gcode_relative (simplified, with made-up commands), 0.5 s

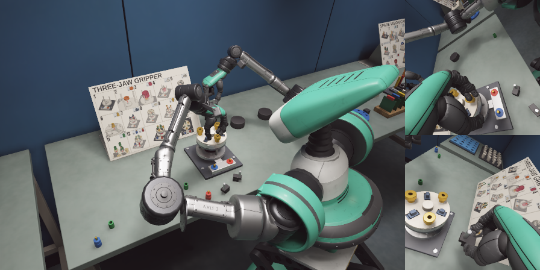R 577 -153 172, -17 11 -98, 49 87 1, 4, tips 15 35 124, 15 62 125, 7 45 63, -10 43 56, -22 42 51. L 418 41 203, 0 1 -100, 13 99 1, 32, tips 15 -23 124, 24 -70 125, 6 -70 125, -10 -40 66, -21 -39 59. Base. Camera -61 700 840, 49 -61 -62, -77 -64 2

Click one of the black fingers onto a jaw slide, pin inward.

T1 G91 G1 X-40.3 Y81.8 Z-5.8 A0.1 B-0.2 C4.8 S0.0
T2 G91 G1 X0.0 Y0.0 Z0.0 A0.0 B0.0 C0.0 S32.4
